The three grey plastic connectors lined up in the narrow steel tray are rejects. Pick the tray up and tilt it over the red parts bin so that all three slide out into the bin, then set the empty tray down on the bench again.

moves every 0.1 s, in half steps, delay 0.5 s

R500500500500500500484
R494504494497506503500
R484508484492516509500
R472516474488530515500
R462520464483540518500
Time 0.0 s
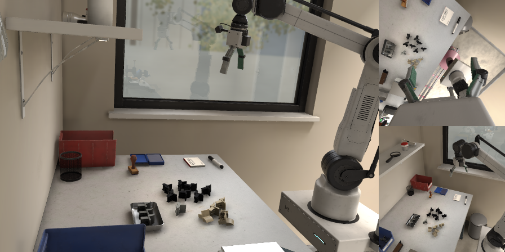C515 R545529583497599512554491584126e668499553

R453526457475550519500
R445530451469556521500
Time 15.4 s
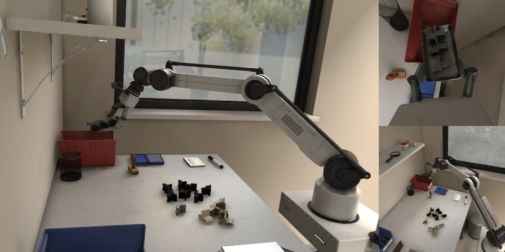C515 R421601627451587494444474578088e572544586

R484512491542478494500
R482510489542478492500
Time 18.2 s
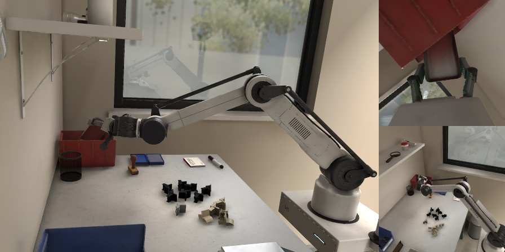C515 R413602603440525576424452456088e568541555

R498406507483496489500
R508402497473494484500
R519408476468492481500
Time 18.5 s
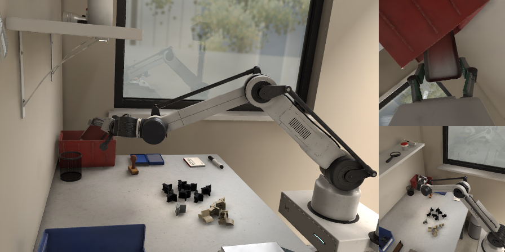C515 R413602603440525576424452456088e569541555

R533432455463492479500
R543458441462492477500
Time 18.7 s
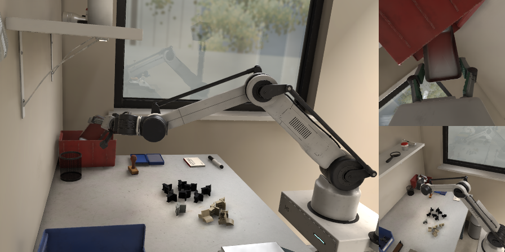C515 R413597603440527576424452456088e570539555

R547484433462492475500
R547498429462492475500
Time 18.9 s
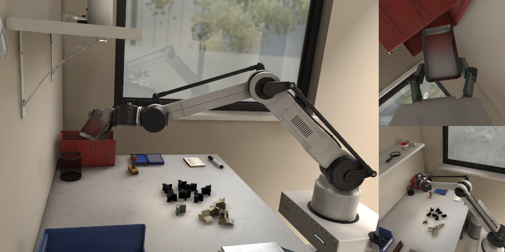C515 R413589604441533573422453458088e574535556

R547508429460492476500
R549516428460492476500
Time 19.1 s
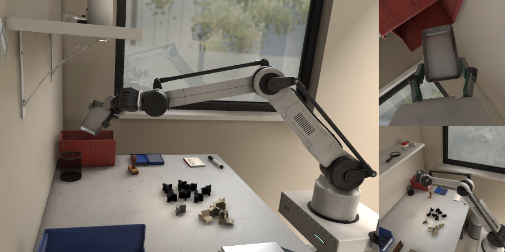C515 R415581601441544568420453461088e578530557

R549522428460492476500
R549528428460492476500
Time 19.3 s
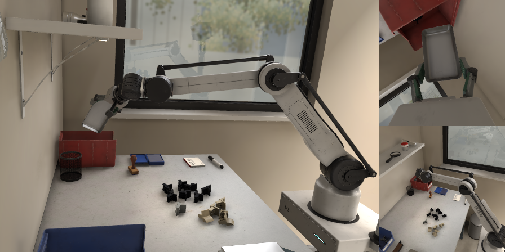C515 R418578596443555561418455465088e581527556

R549532426460492476500
R549536426459492474500
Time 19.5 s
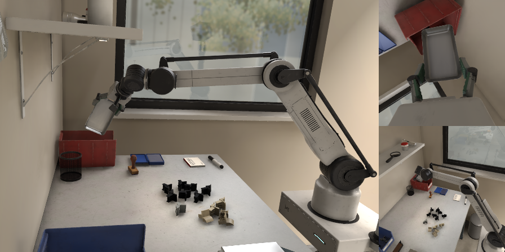C515 R423578590446566553416457468088e584525556

R548540424459492474500
R549544422459492474500
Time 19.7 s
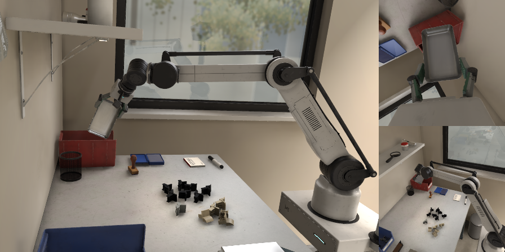C515 R427579584450575543413460471088e586523556

R549548420461494473500
R550552417461494473500
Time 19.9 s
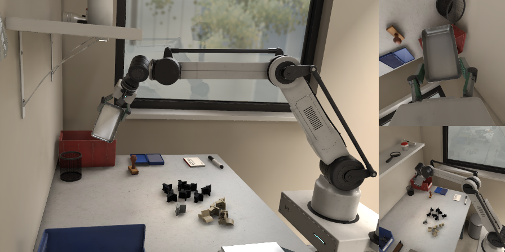C515 R431582577455583533411462473088e587522556

R552556417459492474500
R553560414459492474500
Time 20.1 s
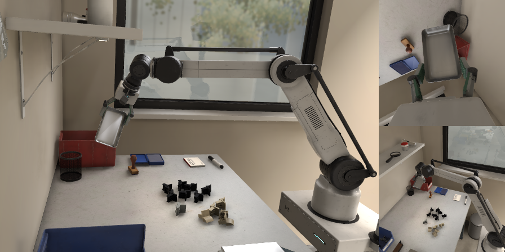C515 R435585571461589522409466475088e588522556

R555562414459492474500
R556566409459492474500
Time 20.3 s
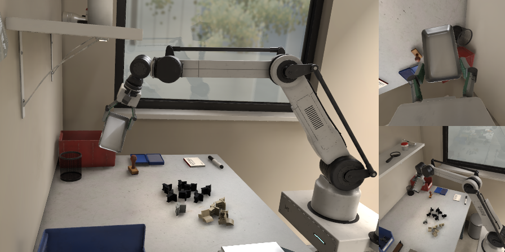C515 R440588564467594510407470477088e588522556

R557570407459492474500
R557572407459492474500
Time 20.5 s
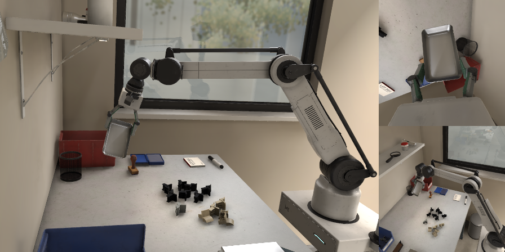C515 R444593557474597499406475478088e587522556

R556576405462492475500
R556580405462492475500
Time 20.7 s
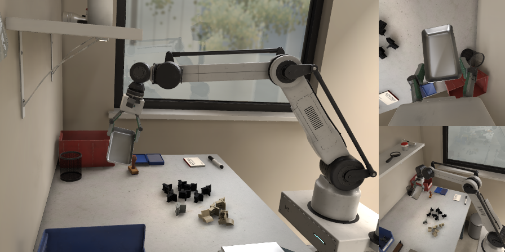C515 R449598550481597487405479478088e587522556

R556582409464494476500
R551582415466494476500
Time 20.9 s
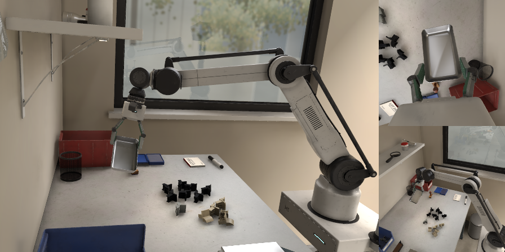C515 R453603542489596475404484478088e586523556

R546578425469494479500
R541574433475494483500
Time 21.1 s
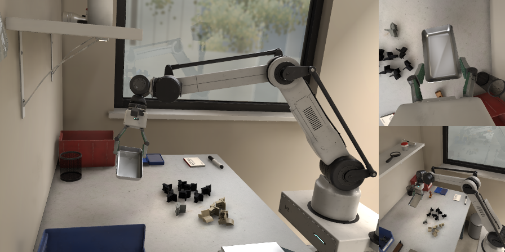C515 R458609534497593464403488478088e584525555

R536568445483496489500
R531562455
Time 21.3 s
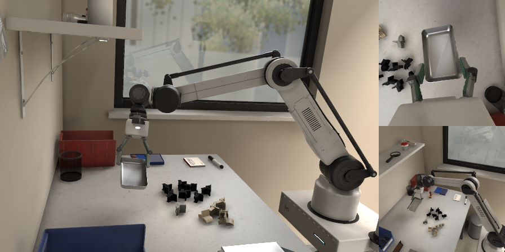C515 R463616525504589454403492477088e582526554

R521554469
R514546480
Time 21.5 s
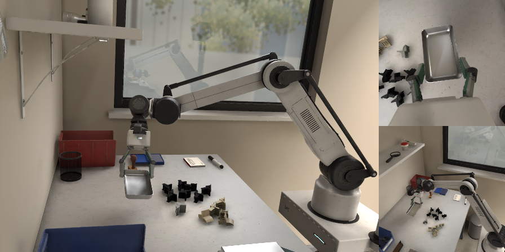C515 R467623518510583445403496476088e579529554

R507538489
R502528495
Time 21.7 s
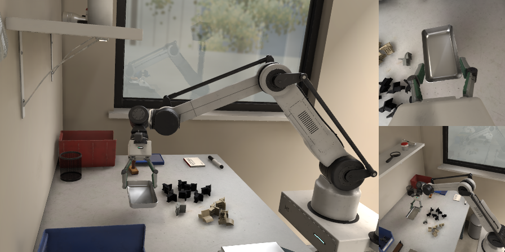C515 R471629512515578440403499474088e577531553

hold
R500506500
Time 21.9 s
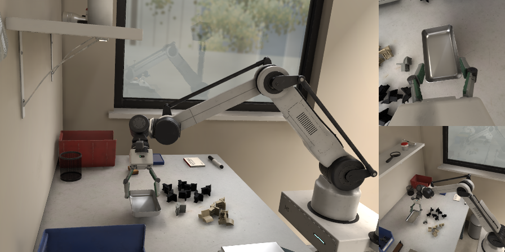C515 R474634508517577438404500474088e576532552

hold
hold
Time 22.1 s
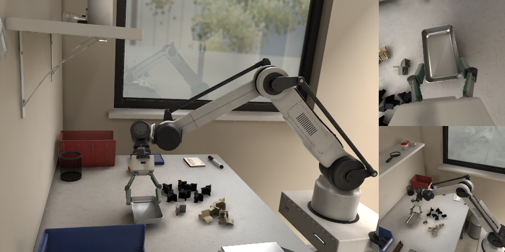C515 R475638507517577438404500474088e575534551

hold
R500500500500500500522
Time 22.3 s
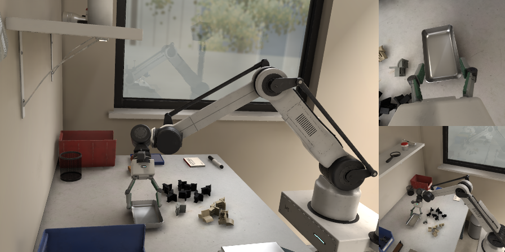C515 R475640506517577438404500474088e574534551

hold
hold
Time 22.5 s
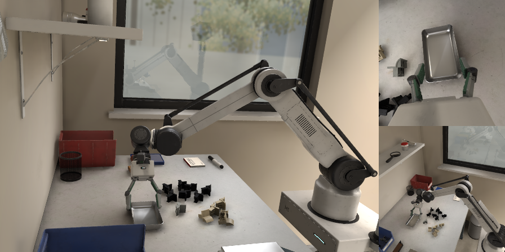C515 R475640506517577438404500474088e574534551

hold
hold
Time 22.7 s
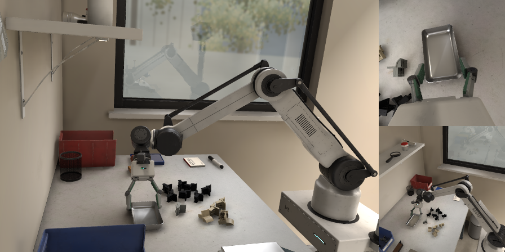C515 R475640506517577438404500474088e574534551

hold
R501490502
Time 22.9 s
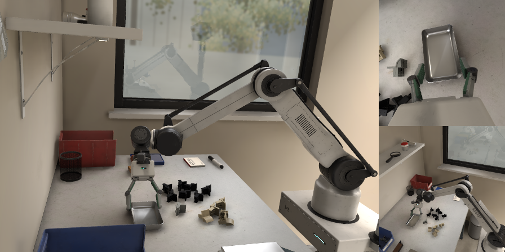C515 R475640506517576438404500474096e574534551

R499472504
R498450511
